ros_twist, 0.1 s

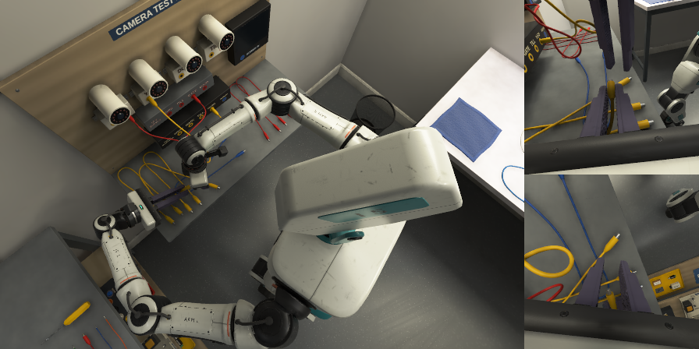R 464 29 83, 0 0 -100, -73 69 0, 26. L 506 97 75, -28 -88 -39, -95 30 0, 13. Base. Camera 149 198 1038, 16 -30 -94, -82 -57 4

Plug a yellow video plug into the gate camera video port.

right_twist: {linear: {x: -0.070, y: -0.053, z: -0.038}, angular: {x: 0.01, y: -0.03, z: -1.16}}
right_gripper: {position: 0.025}
left_twist: {linear: {x: 0.000, y: 0.000, z: 0.000}, angular: {x: 0.00, y: 0.00, z: 0.00}}
left_gripper: {position: 0.000}
cmd_vel: {linear: {x: 0.000, y: 0.000}, angular: {z: 0.00}}
